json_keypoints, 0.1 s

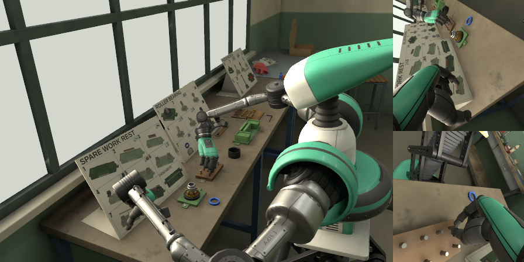R 474 -197 44, 11 7 -99, -72 70 -3, 0, tips 15 39 124, 16 57 125, 6 44 69, -10 40 61, -21 40 55. L 496 283 147, 42 7 -91, -2 100 6, 39, tips 15 -10 125, 15 -83 126, 6 -44 74, -10 -40 66, -22 -39 59. Base. Camera -14 896 782, 40 -81 -42, -90 -43 -3
{"right": {"points": [460.7, -205.0, 162.7, 481.4, -203.6, 44.1, 467.1, -189.7, 43.4], "thumb": [15.0, 38.8, 124.4], "index": [16.3, 57.0, 125.2], "middle": [6.4, 43.5, 68.7], "ring": [-10.3, 40.5, 61.2], "little": [-21.3, 40.1, 55.3]}, "left": {"points": [446.0, 274.9, 256.3, 495.3, 312.0, 149.3, 496.5, 253.4, 145.6], "thumb": [15.1, -9.8, 124.7], "index": [15.0, -83.3, 125.6], "middle": [6.1, -43.7, 74.1], "ring": [-10.0, -40.2, 66.2], "little": [-21.6, -39.5, 59.4]}, "base": [0.0, 0.0, 0.000]}

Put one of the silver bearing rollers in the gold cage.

{"right": {"points": [460.5, -202.8, 185.3, 481.3, -201.4, 66.7, 466.9, -187.4, 66.1], "thumb": [16.1, 43.2, 122.8], "index": [16.8, 52.4, 123.5], "middle": [6.3, 43.4, 69.2], "ring": [-10.5, 40.6, 61.0], "little": [-20.8, 40.2, 55.3]}, "left": {"points": [445.8, 274.9, 256.4, 495.2, 311.9, 149.4, 496.3, 253.4, 145.7], "thumb": [15.1, -9.9, 124.7], "index": [15.0, -84.0, 125.6], "middle": [6.1, -43.7, 74.2], "ring": [-10.1, -39.7, 65.5], "little": [-21.0, -39.6, 58.8]}, "base": [0.2, 0.1, 0.000]}
